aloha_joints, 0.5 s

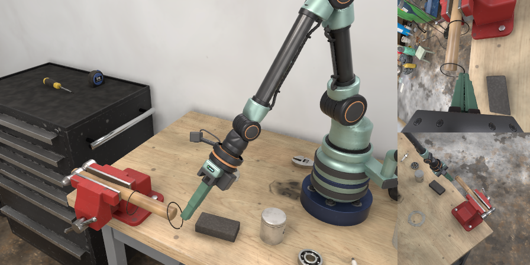R joints -6 12 140 -7 -124, 411 47 95, 57 6 -82, -61 -64 -47, 0. Camera 517 614 618, -20 -85 -48, -97 23 -1
[-0.113, 0.216, 2.440, -0.121, -2.168, 0.00]

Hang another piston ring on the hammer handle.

[0.001, 0.366, 2.349, -0.325, -2.222, 0.00]
